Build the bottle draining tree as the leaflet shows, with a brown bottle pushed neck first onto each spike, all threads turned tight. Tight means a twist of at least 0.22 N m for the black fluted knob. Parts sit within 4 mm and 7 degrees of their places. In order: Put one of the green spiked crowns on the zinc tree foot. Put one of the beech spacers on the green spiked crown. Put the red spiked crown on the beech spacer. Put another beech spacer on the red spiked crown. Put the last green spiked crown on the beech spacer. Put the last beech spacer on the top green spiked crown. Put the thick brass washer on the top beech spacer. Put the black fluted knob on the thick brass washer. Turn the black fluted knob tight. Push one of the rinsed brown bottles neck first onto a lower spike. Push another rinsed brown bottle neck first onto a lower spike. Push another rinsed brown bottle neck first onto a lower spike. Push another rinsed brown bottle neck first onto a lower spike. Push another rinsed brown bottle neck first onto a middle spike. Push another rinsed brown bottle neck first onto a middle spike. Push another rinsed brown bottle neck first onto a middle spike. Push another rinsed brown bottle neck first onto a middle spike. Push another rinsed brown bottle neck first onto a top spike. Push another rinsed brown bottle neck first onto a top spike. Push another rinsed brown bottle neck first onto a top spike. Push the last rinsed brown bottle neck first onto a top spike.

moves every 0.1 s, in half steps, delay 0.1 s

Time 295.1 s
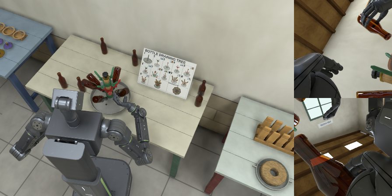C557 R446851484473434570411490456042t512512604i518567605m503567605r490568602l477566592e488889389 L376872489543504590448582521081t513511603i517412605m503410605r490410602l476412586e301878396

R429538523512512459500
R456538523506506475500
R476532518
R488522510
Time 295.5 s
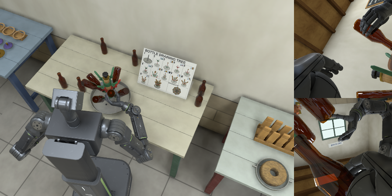C557 R435856488465435567408513464042t512512604i518567605m503567605r490568602l477566592e489889394 L376872489543504590448582521081t513511603i517412605m503410605r490410602l476412586e301878396

hold
hold
hold
hold
hold
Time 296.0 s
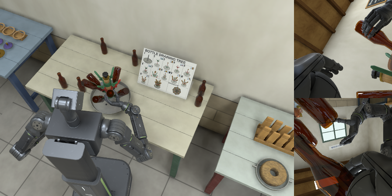C557 R434858489463436568408514464042t512512604i518567605m503567605r490568602l477566592e489890395 L376872489543504590448582521081t513511603i517412605m503410605r490410602l476412586e301878396

R498506501498498501500
R497510502498498504500
R495514503498496504500
R494514506498498504500
R495514508i499481496m501488497r501495500l499497500
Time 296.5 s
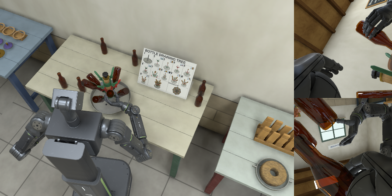C557 R433860489463436568408513462042t512512604i518567605m503567605r490568602l477566592e488890395 L376872489543504590448582521081t513511603i517412605m503410605r490410602l476412586e301878396

R498512508
R498512508
R498514508
R497514507l500496500
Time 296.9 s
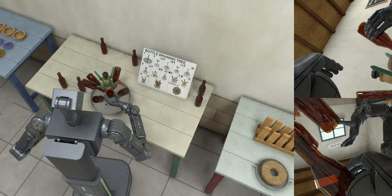C557 R433862491464436568408512462042t512512604i517567605m503567605r490568602l476566592e487891397 L376872489543504590448582521081t513511603i517412605m503410605r490410602l476412586e301878396

R497514507
R497512507
hold
hold
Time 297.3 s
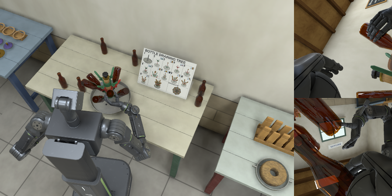C557 R432864492464436568408512462042t512512604i517567605m503567605r490568602l476566592e486891398 L376872489543504590448582521081t513511603i517412605m503410605r490410602l476412586e301878396

hold
hold
R497518511
R493538523l501496500
R489556535
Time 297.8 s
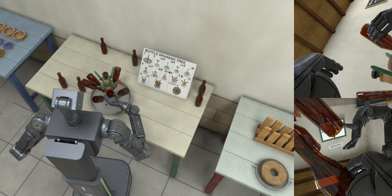C557 R432865493464436568408512462042t512512604i517567605m503567605r490568602l476566592e486892398 L376872489543504590448582521081t513511603i517412605m503410605r490410602l476412586e301878396

R486564542
R487556536
R491542527
R495524515
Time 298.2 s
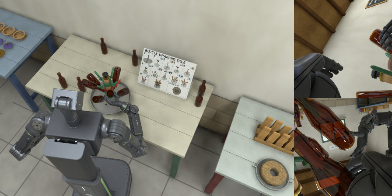C557 R430875499464436568408512462042t512512604i517567605m503567605r490568602l477566592e481894404 L376872489543504590448582521081t513511603i517412605m503410605r490410602l476412586e301878396

R497512507
hold
hold
hold
R502502499t500528493i500485498m500491498r500496500l501497500 L491504515490498499500
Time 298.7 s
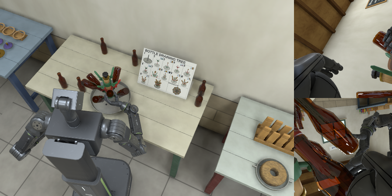C557 R429877501464436568408512462042t512512604i517567605m503567605r490568602l477566591e480894406 L376872489543504590448582521081t513511603i517412605m503410605r490410602l476412586e301878396

R502504496t500510499i500495500m500497500r500499500l500499500 L479508534477494498500
Rt500499500i500501500m500501500r500501500l500501500 L461514562459490495500
R501504497i500501500m500501500r500501500l500502500 L446518583443486491500
R501504497t499499500i500502500m500502500r500502500l500502500 L428524599432482489500
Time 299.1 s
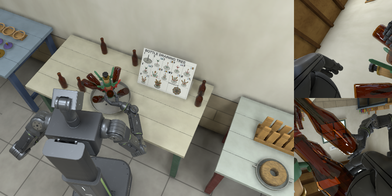C557 R430877500464436568408512462045t513511604i518568606m503568606r490569602l477566591e480894406 L373874494541513590448585511081t513511603i517412605m503410605r490410602l476412586e300878397

R502506496t499499500i500502500m500502500r500503500l500503500 L414526608426478483500
R509516485t500494500i500505500m500506500r500506500l500507500 L400526605426476480500
R515526472t500490500i500510500m500510500r500511500l500511499 L390522600427472477500
R526540451498500501500t500486500i500514500m500515500r500514500l500513497 L381516593429470474500
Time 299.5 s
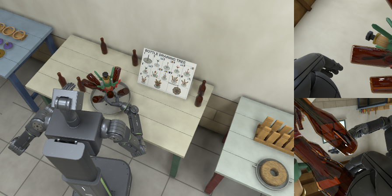C557 R430878500464436568408512462050t512508604i518571606m503571606r490572603l477570592e480894405 L360879511535545582456585472081t513511603i517412605m503410605r490410602l476412586e296877405

R534546438495502503500t500485499i500513499m500516500r500515500l499512495 L374514589431466470500
R545536432484504512500t500489499i500509499l499509496 L372514585431464465500
R551514430473508521500i500505499 L371518583432460463500
R559490428462512533500i500503499 L377522582433458457500
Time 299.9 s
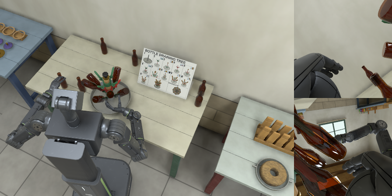C557 R435884491466438571408509463081t512491604i518586605m503588606r490589603l477584588e481893396 L340882525532569565477572434081t513511603i517412605m503410605r490410602l476412586e291873414

R561474428455514538500 L386528581433456453500
R554472440458514535500 L403538579435456449500
R541476456468510527500 L423546577438458447500
R525486475481506519500 L444552573444460448500
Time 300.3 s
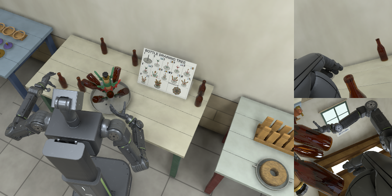C557 R445882480481452586406484470081t512490603i518587605m503590606r490590603l476588586e483888378 L321887538540581543511543410081t513511603i517412605m503410605r490410602l476412586e289870426

R513494487 L462554564451466453500
L479546549462472462500
L488534534472480475500
L495520518484488486500
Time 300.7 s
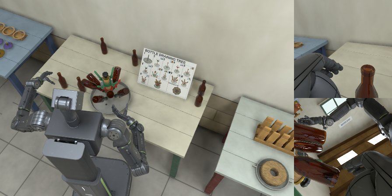C557 R449880477487458590407474474081t512490603i518587605m503590606r490590603l476588586e483885372 L314895549555578529536509407081t513511603i517412605m503410605r490410602l476412586e294871440

hold
hold
hold
hold
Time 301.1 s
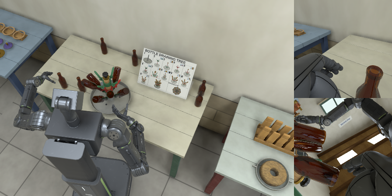C557 R449880477487458590407474474081t512490603i518587605m503590606r490590603l476588586e483886372 L313897551558577527541500409081t513511603i517412605m503410605r490410602l476412586e295871443

L519522507t499490502i500505501m500506500r500506500l500504502
L535544514i500505501m500511500r500510500l500508504
R500502500 L549564521t500491501i500504500r500505500
L553570521t500496500i500500499m500504500r500505500
L549564521i500498499m500502500
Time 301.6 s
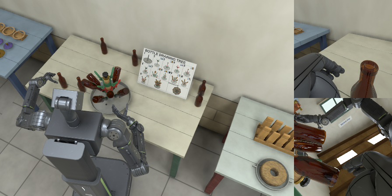C557 R449880477487458590407474475081t512490603i518587605m503590606r490590603l476588586e483886372 L318903553558577526541500409070t512502605i517420607m504419605r490418602l476418589e299874445

L541554517
L528538511i500497498
L518524505i501496498
L508512502500500500500t500497501i501493499
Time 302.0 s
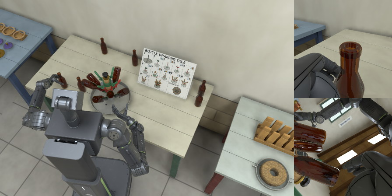C557 R449880477487458590407474475081t512490603i518587605m503590606r490590603l476588586e483886372 L325912556558577526541500409067t513501605i517421607m504421605r490420602l476420590e305878448

Lt500487501i500498500m500503500
Lt500500499i500498499m500499500
Lt500503499i500501499m500499500
Li500501499
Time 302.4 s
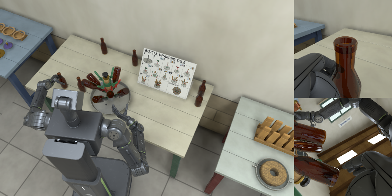C557 R449880477487458590407474474081t512490603i518587605m503590606r490590603l476588586e483886372 L326913556558577526541500409060t513493605i517418606m504423605r490420602l476420590e306878449

Li500502499
L500502500t500496500i500507500m500506500r500506500l500505502
L502504499t500489500i500512500m500511500r500511500l501510502
Lt500488500i500512500m500512500r500512500l501515502
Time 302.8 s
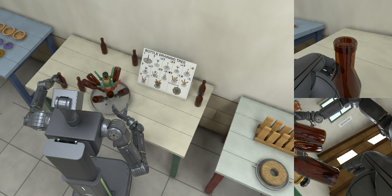C557 R449880477487458590407474474081t512490603i518587605m503590606r490590603l476588586e483886372 L326913556558577526541500409065t512499604i518421605m504422605r490421602l476421590e306878449

Lt500488500i500511500m500512500r500512500l500514501
Lt500493500i500511500m500500499r500511500l500506500
Lt501488499i500505500m500503499r500503500l500499500
L500502500t502473494i500510498m500506498r500503499
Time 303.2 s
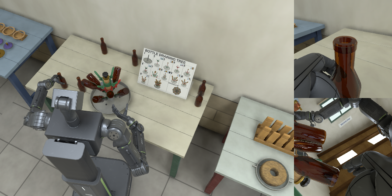C557 R449880477487458590407474474081t512490603i518587605m503590606r490590603l476588586e483886372 L326914557558577526541500409046t513491605i518433606m504431606r490435602l477437592e306878449

Lt503463489i499515497m500510498r500501499l500498500
Lt502465490r500505499
Lt501464489i499520496m500514498l500504500
Lt501465489i500521495m500515497
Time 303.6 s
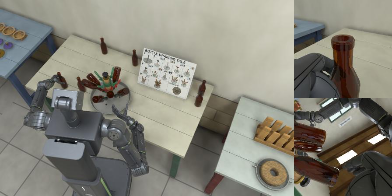C557 R449880477487458590407474474081t512490603i518587605m503590606r490590603l476588586e483886372 L326914557558577526541500409043t514487604i517432605m503430605r489434602l477434592e307878449

hold
R503500501 L500498500
R510488508499500506500 L502480499
R520470521497502514500 L502456499501500502500
R535446537494502525500 L502424496509504506500
